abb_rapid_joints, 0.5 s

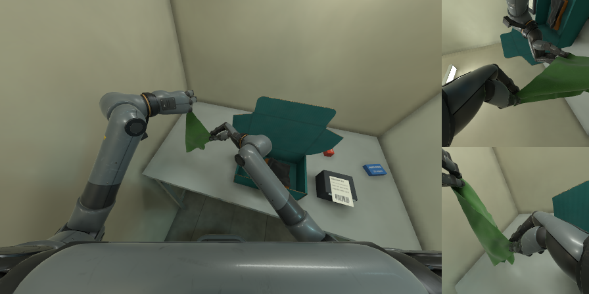R joints 3 15 -32 114 25 -42 57, 536 39 183, 7 85 -52, 100 -5 5, 0, tips 16 38 125, 24 52 125, 6 51 125, -14 42 56. L joints 9 31 -9 136 52 -59 -74, 561 118 346, 88 -13 -45, 10 99 -10, 0, tips 14 -40 124, 24 -52 125, 6 -50 125, -13 -48 121. Torso joints 754. Base. Head 0 54. Camera 123 1 679, 58 0 -81, 0 -100 0
T_ROB_R: MoveAbsJ [3.1,15.0,-31.8,114.4,24.8,-41.6,57.5], vmax, fine, tool0;
T_ROB_R: g_MoveTo 0.0;
T_ROB_R: Set_thumb [16.0,38.4,124.8];
T_ROB_R: Set_index [23.9,52.0,125.4];
T_ROB_R: Set_middle [5.6,50.8,124.9];
T_ROB_R: Set_ring [-13.5,42.4,56.3];
T_ROB_L: MoveAbsJ [9.0,30.6,-8.5,136.4,52.0,-59.5,-74.0], vmax, fine, tool0;
T_ROB_L: g_MoveTo 0.0;
T_ROB_L: Set_thumb [14.0,-40.1,124.3];
T_ROB_L: Set_index [23.9,-51.8,125.3];
T_ROB_L: Set_middle [5.6,-50.2,125.2];
T_ROB_L: Set_ring [-12.6,-47.6,121.1];
Set_torso [753.8];
Set_base [0.0,0.0,0.0];
Set_head [0.1,54.4];

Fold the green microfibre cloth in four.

T_ROB_R: MoveAbsJ [3.3,16.7,-33.3,118.7,20.3,-47.3,57.3], vmax, fine, tool0;
T_ROB_R: Set_thumb [18.3,59.4,116.9];
T_ROB_R: Set_index [22.9,39.6,120.6];
T_ROB_R: Set_middle [5.6,41.6,120.0];
T_ROB_R: Set_ring [-13.4,42.5,56.2];
T_ROB_L: MoveAbsJ [8.4,28.4,-9.3,138.0,42.6,-65.0,-59.5], vmax, fine, tool0;
T_ROB_L: g_MoveTo 0.2;
T_ROB_L: Set_thumb [18.5,-59.4,117.3];
T_ROB_L: Set_index [22.9,-39.6,120.6];
T_ROB_L: Set_middle [5.6,-44.3,122.2];
T_ROB_L: Set_ring [-13.1,-47.6,121.1];
